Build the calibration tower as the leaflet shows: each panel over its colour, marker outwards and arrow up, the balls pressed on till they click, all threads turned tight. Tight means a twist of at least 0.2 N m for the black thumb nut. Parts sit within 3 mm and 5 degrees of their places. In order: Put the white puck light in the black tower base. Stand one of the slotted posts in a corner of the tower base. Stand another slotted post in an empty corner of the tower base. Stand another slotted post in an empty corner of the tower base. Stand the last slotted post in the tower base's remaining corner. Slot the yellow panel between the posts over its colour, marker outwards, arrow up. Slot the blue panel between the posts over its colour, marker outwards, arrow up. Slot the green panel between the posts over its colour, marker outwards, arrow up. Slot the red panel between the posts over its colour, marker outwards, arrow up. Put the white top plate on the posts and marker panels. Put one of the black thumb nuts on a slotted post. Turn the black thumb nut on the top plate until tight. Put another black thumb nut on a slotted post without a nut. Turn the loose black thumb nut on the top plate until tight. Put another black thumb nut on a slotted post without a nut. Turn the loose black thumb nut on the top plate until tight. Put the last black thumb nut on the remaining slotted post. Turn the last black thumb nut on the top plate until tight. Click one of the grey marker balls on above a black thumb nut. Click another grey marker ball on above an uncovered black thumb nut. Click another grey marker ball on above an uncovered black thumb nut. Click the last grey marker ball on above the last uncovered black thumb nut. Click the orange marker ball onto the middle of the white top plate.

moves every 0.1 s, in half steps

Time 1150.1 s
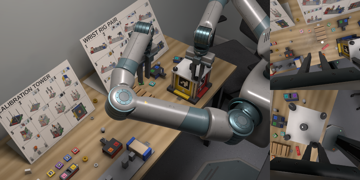C546 R570782541500600500579500439023e614693610 L504758517500600500571500570034e483708437

R504498499500644500500e509456479
R504498499500644500500 L502498499
R504498499500642500500e509452475
R504498499498642501500
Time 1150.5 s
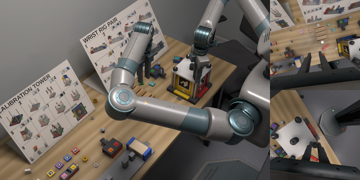C546 R570782541500600501518501402023e615685606 L504758517500600500571500570034e484708437

R504498499498644501500e510452472
R504498499498644501500
R504498499498644501500e509448464
R504498499498642501500
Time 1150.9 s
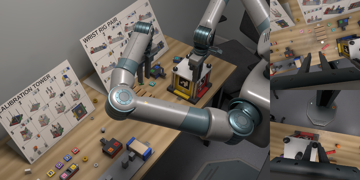C546 R570782541500600500439500421023e617677600 L504758517500600500571500570034e483708437

R504498499498642501500
R504496499500644500500e508444451
R504496499500636500500
R502496499500598500500
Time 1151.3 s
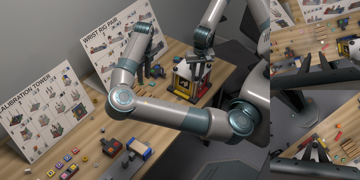C546 R570782541500600500400500500023e618667592 L504758517500600500571500570034e483708437

hold
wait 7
R502494499
hold
hold
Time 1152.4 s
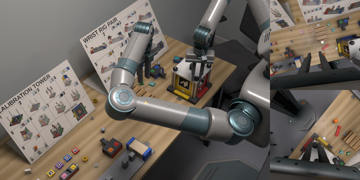C546 R570782541500600500401500514023e618665589 L504758517500600500571500570034e483708437

R502494499500454500511e499518520
R502494499500406500500
R502494499500372500500
R504500500500360500500e490562556
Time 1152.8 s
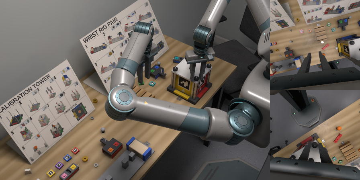C546 R570781540500600500404500473034e618669594 L504758517500600500571500570034e483708437

R503502501500358500500
R504500499500356500500
R504500499500356500500e490558539
R502498499500356500500
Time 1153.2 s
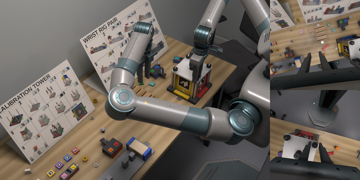C546 R570782541500600500456500410034e617679602 L504758517500600500571500570034e483708437

R502498499500356500500
R502498499500356500500e489554530
R502500499500354500500
R502500499500354500500e490548523
